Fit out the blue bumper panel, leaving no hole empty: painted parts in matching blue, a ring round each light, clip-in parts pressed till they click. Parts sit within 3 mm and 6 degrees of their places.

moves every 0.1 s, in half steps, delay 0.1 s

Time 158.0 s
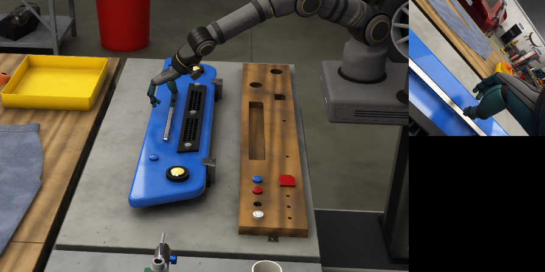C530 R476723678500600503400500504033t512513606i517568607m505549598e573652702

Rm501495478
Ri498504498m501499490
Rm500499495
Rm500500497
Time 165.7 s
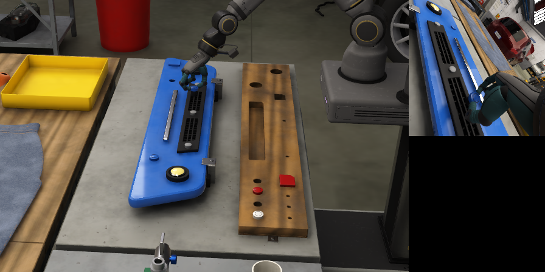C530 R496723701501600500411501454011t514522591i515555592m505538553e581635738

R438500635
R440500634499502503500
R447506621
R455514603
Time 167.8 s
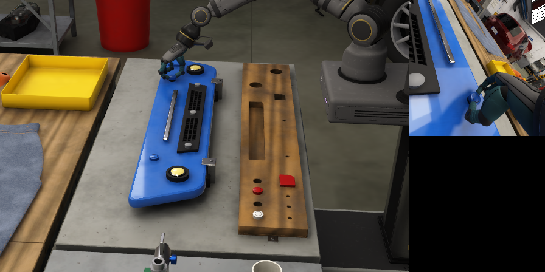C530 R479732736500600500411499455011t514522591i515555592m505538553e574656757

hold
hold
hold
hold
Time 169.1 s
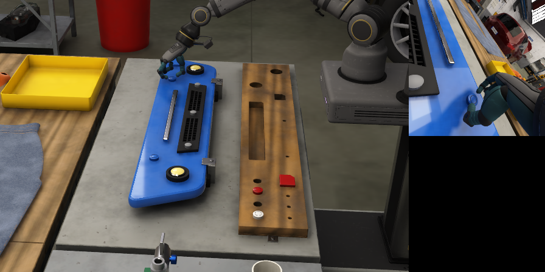C530 R479731736499600500411499455017t515518591i515559592m505538553e574656757

R478504489t499500500m500500505
R487514493m500500505
R494524497
R497532499
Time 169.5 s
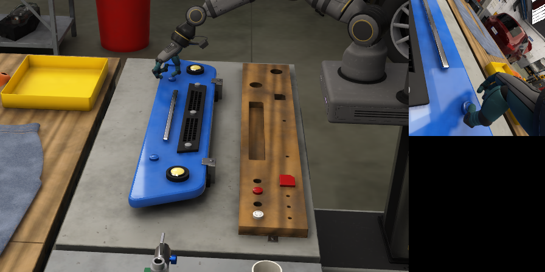C530 R475731734500600500411500455018t514518590i514560591m505537560e572659754

R500538500
R500538500
R500532500
R497504499
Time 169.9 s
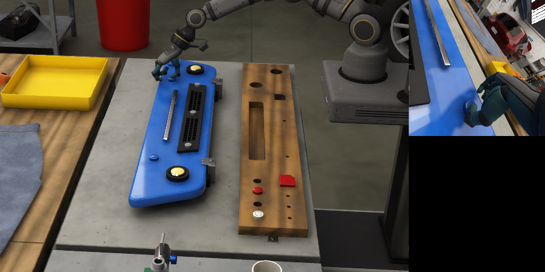C530 R475733734499600500411499455016t514519588i514560591m505537562e571660754

R497480499499498498500
R497474499t501498504
Rt500498504
Rt500500501
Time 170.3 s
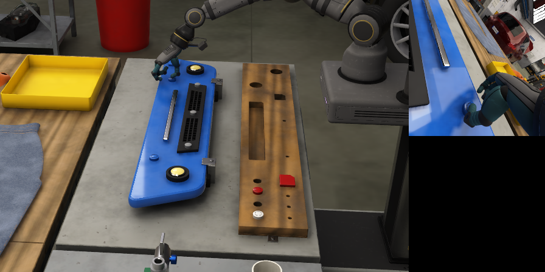C530 R475731734500600500411500455017t514518590i514560591m505537562e571659753

Rt500501499
hold
Rm500500501
R506492499t499494500i499506500
R515478499t499489502i499511502
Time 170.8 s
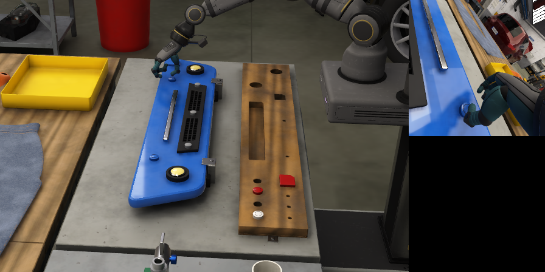C530 R475730734500600500411500455017t514519591i514560591m505537562e571658754

R533460498t499487505i499513506
R558444499t499491505
R585434498
R606426496t500497502i500501501
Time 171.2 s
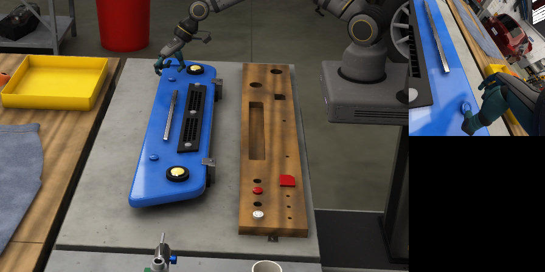C530 R479725734500600500411500455036t513506595i513574597m505537563e575652755

R617424494
R623422493
R623424493
R619428494e614424489
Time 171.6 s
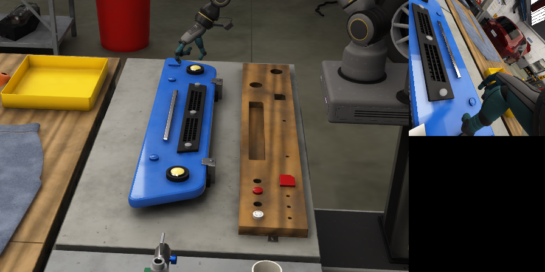C530 R496713733499600500411499455040t513504597i513575598m505537563e590636757

R604436495
R586448495
R560464498
R535480497
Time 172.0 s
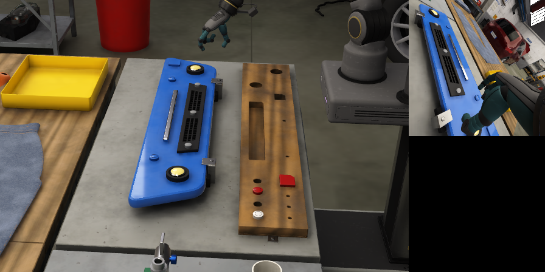C530 R513702732499600500411499455040t513503597i513575598m505537563e607625755

hold
hold
hold
hold
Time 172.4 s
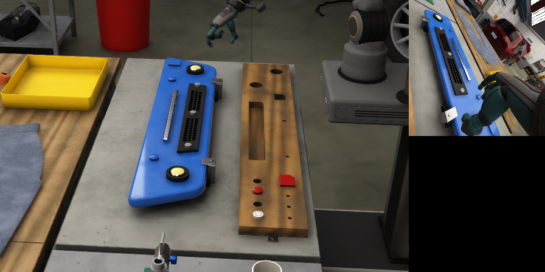C530 R518700732500600500411500455040t513503597i513575598m505537563e611623753

hold
hold
hold
hold
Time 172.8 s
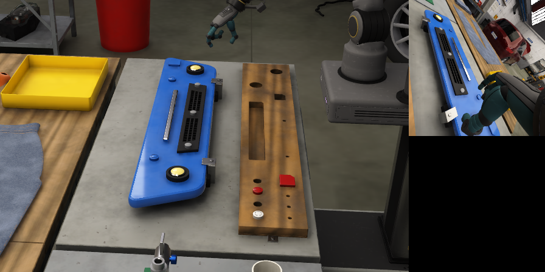C530 R518700732500600500411500455040t513503597i513575598m505537563e611623753

hold
hold
hold
hold
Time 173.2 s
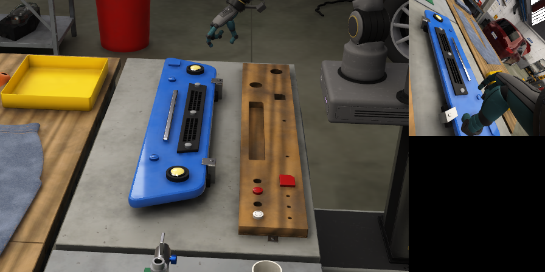C530 R518700732500600500411500455040t513503597i513575598m505537563e611623753

done
